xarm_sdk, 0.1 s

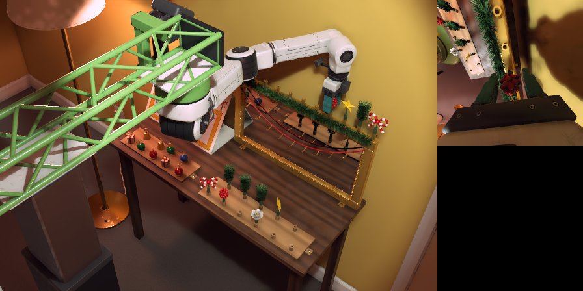R 938 -122 415, 0 0 -100, 100 0 0, 52. Base. Camera -389 -743 1545, 55 48 -69, 65 -76 0
arm.set_servo_cartesian([938.4, -122.0, 414.9, -179.9, 0.0, 89.7])
arm.set_gripper_position(473)
base.move(0.0, 0.0, 0.0)

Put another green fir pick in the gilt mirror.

arm.set_servo_cartesian([938.4, -122.0, 414.9, -179.9, -0.1, 89.8])
arm.set_gripper_position(477)
base.move(0.0, 0.1, 0.0)
